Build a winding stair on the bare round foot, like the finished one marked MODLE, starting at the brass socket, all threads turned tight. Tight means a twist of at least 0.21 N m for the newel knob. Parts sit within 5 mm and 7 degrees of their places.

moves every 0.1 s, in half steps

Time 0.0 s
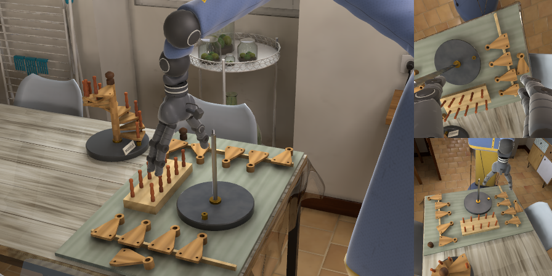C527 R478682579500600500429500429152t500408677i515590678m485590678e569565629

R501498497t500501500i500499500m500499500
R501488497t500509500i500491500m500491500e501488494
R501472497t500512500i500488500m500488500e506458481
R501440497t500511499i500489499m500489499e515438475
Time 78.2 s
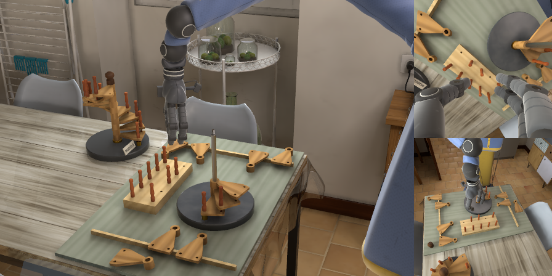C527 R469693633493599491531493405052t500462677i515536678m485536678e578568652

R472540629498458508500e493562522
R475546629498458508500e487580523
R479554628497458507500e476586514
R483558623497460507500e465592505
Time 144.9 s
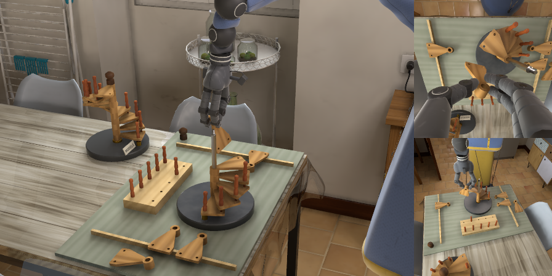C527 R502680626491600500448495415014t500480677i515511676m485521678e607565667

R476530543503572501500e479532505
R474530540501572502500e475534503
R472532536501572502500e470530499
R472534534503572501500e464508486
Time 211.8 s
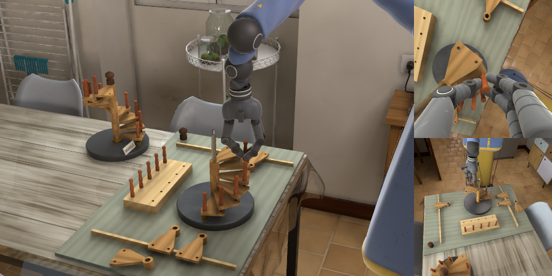C527 R523695602506600503599494489001t500488676i515514678m485508677e595561659

hold
hold
hold
R499498496
hold
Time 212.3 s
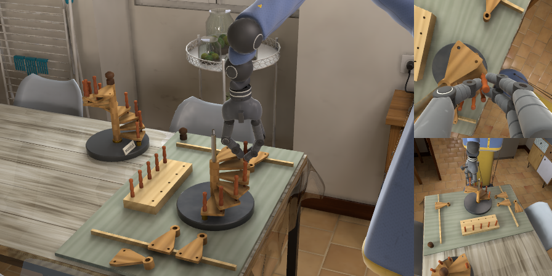C527 R523695602506600503599494490001t500488677i515514678m485508677e594561659

hold
hold
Rt500506498i500492497m500498499
Rt500510496i500489496m500495498
R501498497497500499500t500511496m500494498
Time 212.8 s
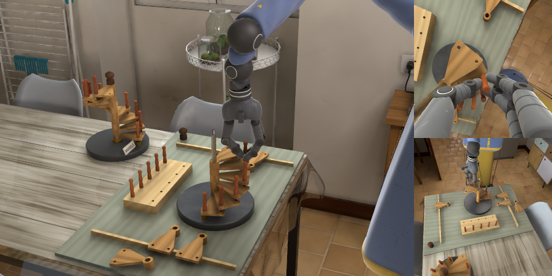C527 R523695602506600503599494490000t500489676i515514678m485507676e594561659

R501502497i500488495
R501504497497500499500i500487495
R501504497t500509496
R501502497499500498500
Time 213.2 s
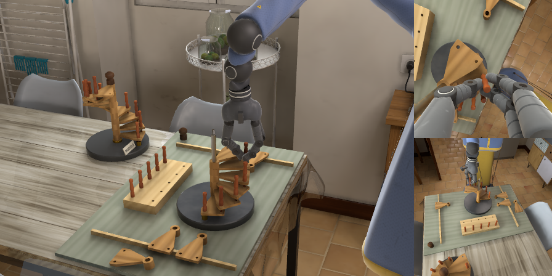C527 R523696602506600501599494490000t500489676i515515678m485504675e595563660

hold
hold
hold
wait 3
R501500497
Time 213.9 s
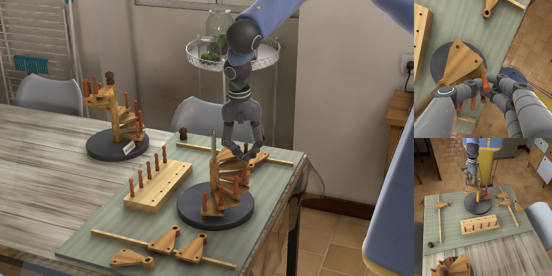C527 R523697602507600500599493490000t500489676i515515678m485504675e595563660

R499504498501500497500
R499508498
R499510496
R501508497
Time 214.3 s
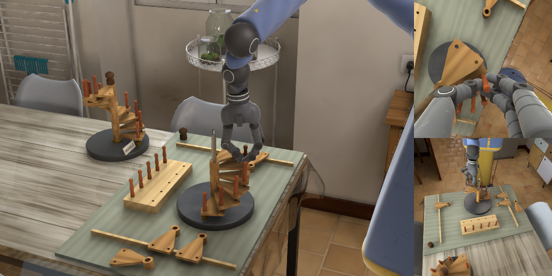C527 R523699602508600500599492490000t500489676i515515678m485504675e593564660

R500504500
R501502502
hold
R501498497
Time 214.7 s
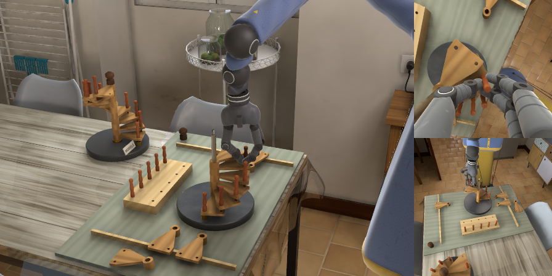C527 R523700603508600500599492490000t500489676i515515678m485504675e593565660

hold
hold
hold
R501498497500504500500t500504498i500493497m500499499
R501498497500508500500t500501500i500499500m500499500
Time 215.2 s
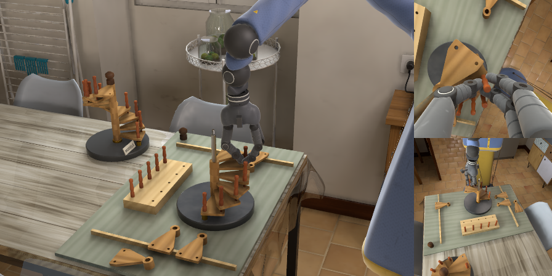C527 R523700602508600500599492489000t500489676i515515678m485504675e593565660

R501498497500510500500t500499500i500502500m500502500
R499496498502510499500t500497500i500503500m500503500
R501484497t500496499i500503499m500505500e503490498
R499468496t500491500i500507499m500511501e509480496
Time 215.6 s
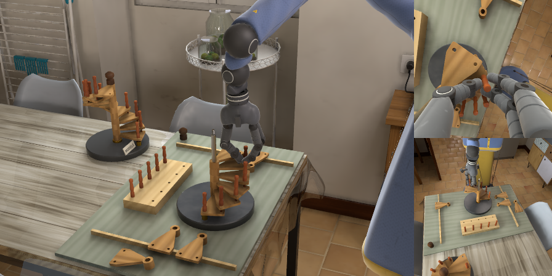C527 R523699603509600500598491483003t500486676i515518678m485506675e593565660

R501446497t500484500i500514500m500520502e519470496
R501436497t500478500i500520500m500525502e524466496
R501440497500500500500t500483500i500514500m500521502e525466497
R501452502i500507500m500513501
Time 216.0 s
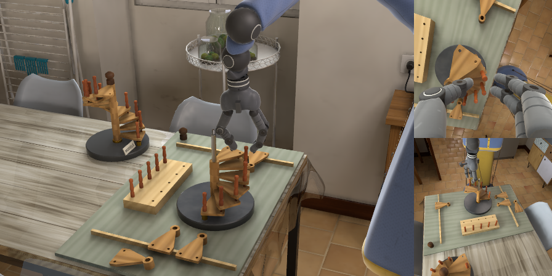C527 R523689603508600500598492483040t500468676i515533678m485527677e598557658

R504470524500502500500i500501500
R510490549498504501500
R517518578496510501500
R522542599491516501500m500501500e569550555
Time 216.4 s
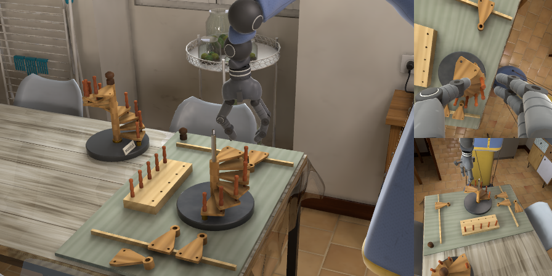C527 R524684610508600499598492481052t500462677i515537678m485536678e606558663

R521566609491522504500e575566560
R523576608489524505500e580574559
R523584601489524505500e572578552
R521588597490524507500e572580548
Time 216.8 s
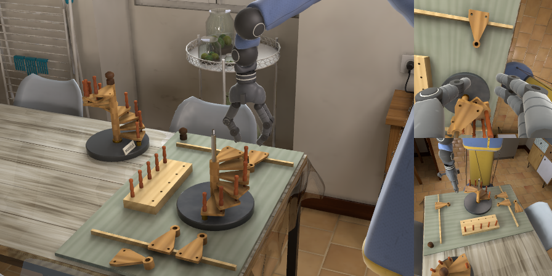C527 R529699632505599490594492466052t500462676i515537678m485536678e622572674

R520592593491524508500e564582541
R520592588491524508500e564582536
R517582574493520507500e557594534
R514566559496514505500e541584525
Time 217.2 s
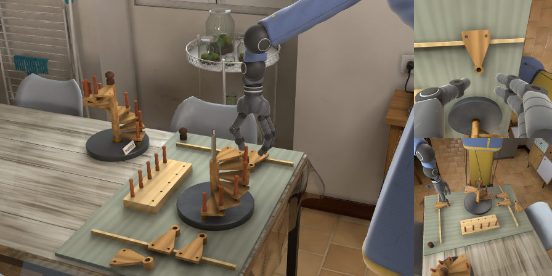C527 R533720653497598481586493450052t500462676i515537678m485536678e634589682

R508546540
R504530524
R502514511
R501506504
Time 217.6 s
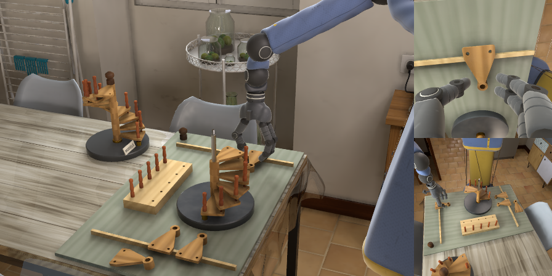C527 R535728660496598481585493448052t500462676i515537678m485536678e637596683

R500500500501500502500
hold
hold
hold
hold
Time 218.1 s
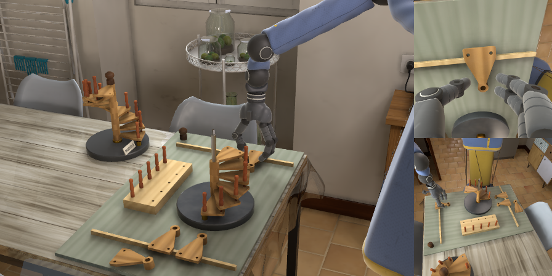C527 R535729660495598481585494448052t500462676i515537678m485536678e637597683

hold
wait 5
R499506496
R500516493
R501522494
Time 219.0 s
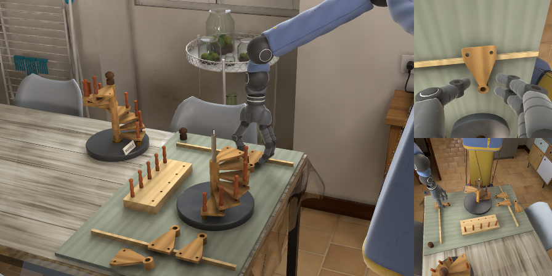C527 R535731660495598481585494448052t500462676i515537678m485536678e637598684

R501522497
R501516497
R501508497
R501502497
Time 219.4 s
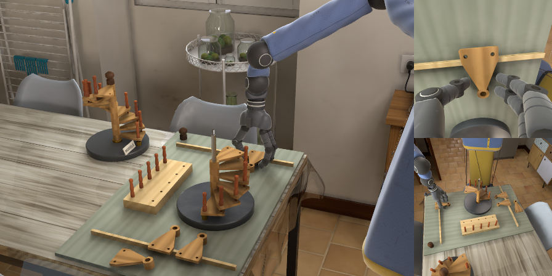C527 R535735660495598481585494448052t500462676i515537678m485536678e636600684

hold
hold
Rt500504500i500496500m500496500
Rt500512500i500488500m500488500
Rt500512500i500488500m500488500
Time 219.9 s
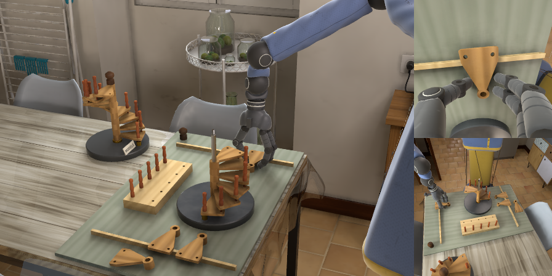C527 R535735660495598481585494448044t500466677i515533678m485532678e636600684

Rt500512500i500488500m500488500
Rt500512500i500487500m500488500
Rt500501499i500498499m500500499
Rt500504497i500496497m500499498
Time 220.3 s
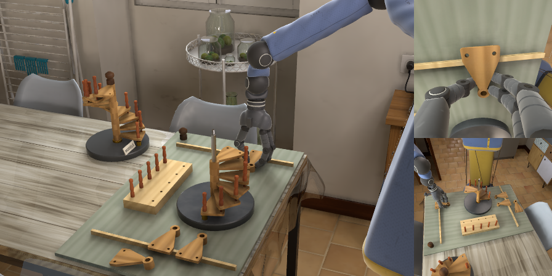C527 R535735660495598481585494448028t500474678i515525680m485523679e636600684

Rt500507496i500494496m500498497
R501496497t500505498i500496498m500499499
R501484497i500495499m500498500
R499466496
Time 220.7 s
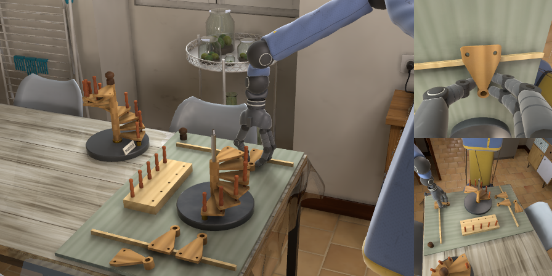C527 R535733660495598481585494448027t500475676i515526678m485523677e636600684

R497440485e508470497
R494416470500496500500e503458493
R488402447500492500500e493452490
R482396428499486498500t500505499i500494499e478448486
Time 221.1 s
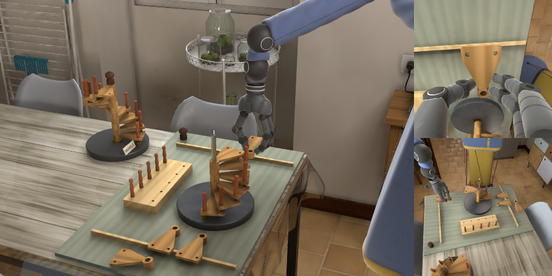C527 R533716652495598481587495451027t500475676i515526678m485523677e638592683

R477398417499484498500t500506498i500493498m500498499e469446483
R472400410500482500500t500507498i500492498m500497499
R471404406502480499500
R470406404501480497500
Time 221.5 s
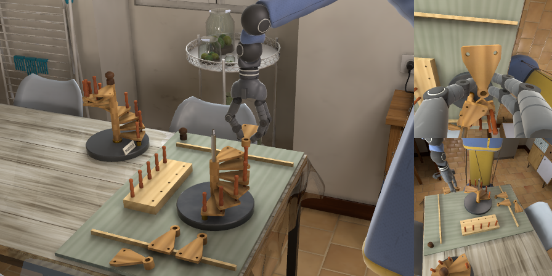C527 R527696634498598482593495463026t500475676i515525678m485523677e631580679

R466408405499482498500e445444470
R464412406499482498500e446444467
R463410404500482500500e442444462
R463412407500482500500e444446461
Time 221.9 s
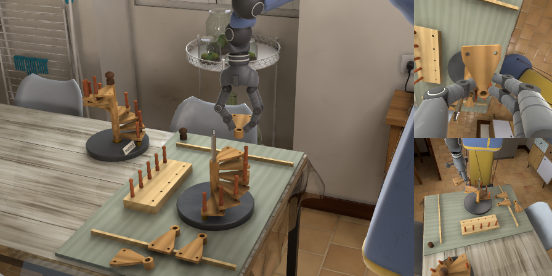C527 R519678615500598482597495475026t500475676i515525678m485523677e619567671

R466424419499488498500
R470438436499492498500
R478456454
R486468469t500505499i500493498m500498500
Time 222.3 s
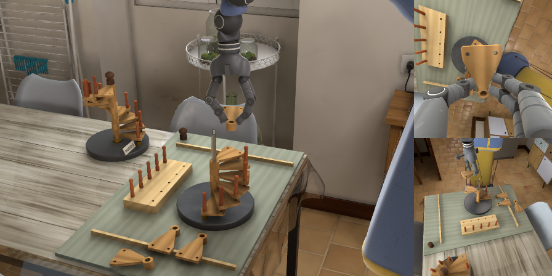C527 R514666603502598482598495480026t500475676i515525678m485523677e610559665

R494482480m500499500
R497488488t500504499i500494498
hold
R499496496
hold
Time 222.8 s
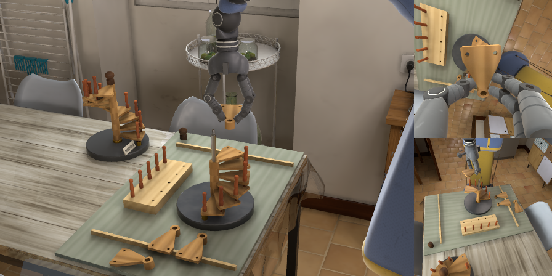C527 R513665601502598481598495480027t500475676i515525678m485523678e608558663

hold
hold
hold
R501498497
hold
hold
R501498497
hold
R502498496
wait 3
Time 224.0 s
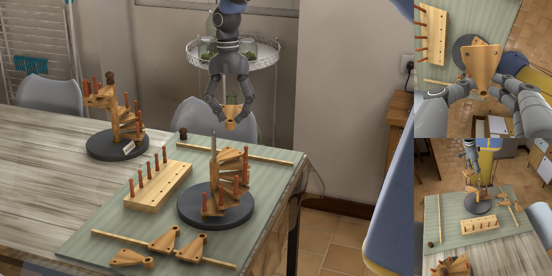C527 R513665601502598481598495480027t500475676i515525678m485523678e608558664

R488498503
R474498511500502500500
R456500521497506499500
R447502525497506499500e473508492
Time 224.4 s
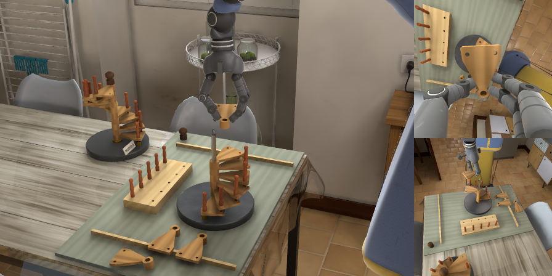C527 R508665604502598480598494479027t500475676i515525678m485523678e605559663

R456512521
R477522509500502500500t500506498i500493498
R494526502m500498500
R500526500
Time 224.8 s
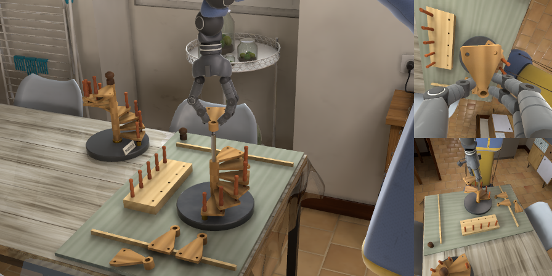C527 R502669607502598479597493477027t500475676i515525678m485523678e601561662

R502520499
R501514497
R499510496t500505499m500499500
R499508496i500494498
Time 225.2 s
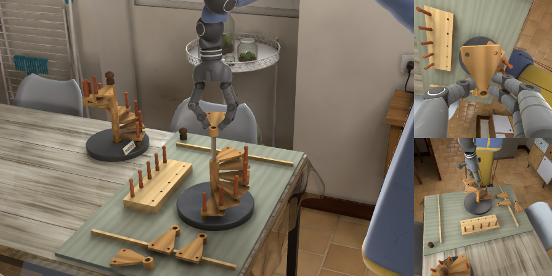C527 R502673608502598479597493477027t500475676i515525678m485523678e600563663

R501504497
R501500497
hold
hold
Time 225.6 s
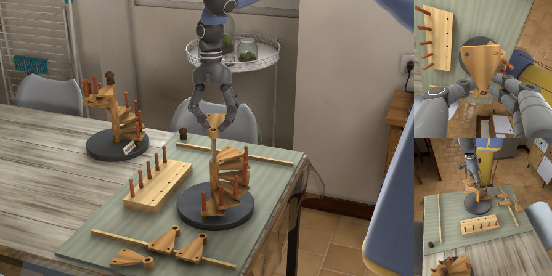C527 R502674607502598479597494477027t500475676i515525678m485523678e600564663

R501510497
R501524497
R501544497498502501500
R501556497e490536510
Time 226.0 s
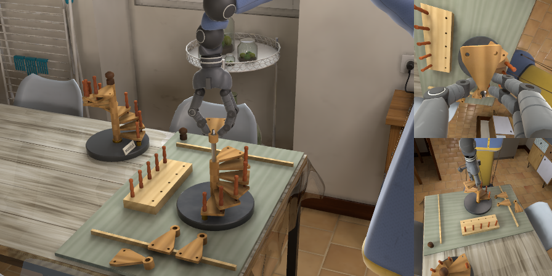C527 R502678607501598479597494477027t500475676i515525678m485523678e599568664

R503566498500500500500e487538509
R502564496e486538507
R502548496
R501526497t500506498i500493498m500498499
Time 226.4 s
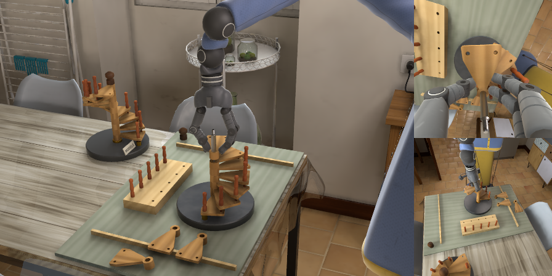C527 R502693607502598479597493476027t500475676i515525678m485523678e597574666

R501508497i500492498m500497499
hold
Rt500507498m500497499
R501498497i500492498
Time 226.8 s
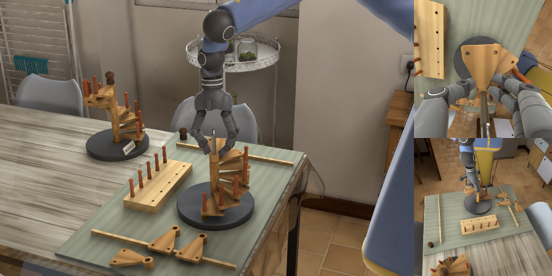C527 R502694607501598479597494476026t500475676i515525678m485522678e597575666

Rt500505498i500493498m500498499
Rm500499500
hold
Rt500505499
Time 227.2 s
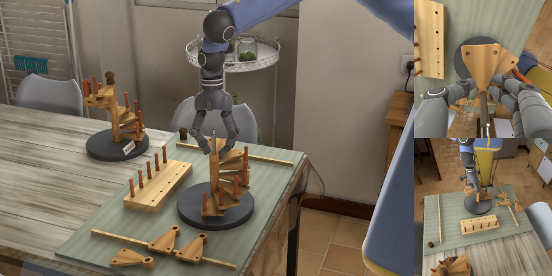C527 R502694607501598479597494476026t500475676i515525678m485523678e597575666

hold
hold
R501498497
R501500497
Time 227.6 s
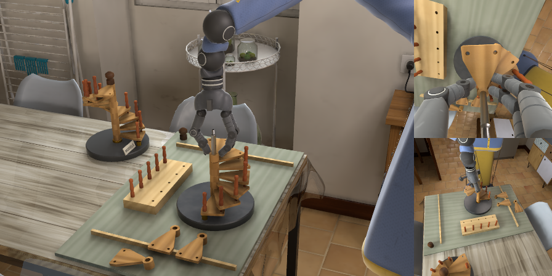C527 R502694607501598479597494476027t500475677i515525678m485523678e597575666

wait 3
R501498497
hold
hold
Rt500503499i500497499
Rt500499500i500499500m500499500
Rt500498500i500502500m500502500
Rt500497500i500503500m500503500
Rt500496500i500504500m500505500
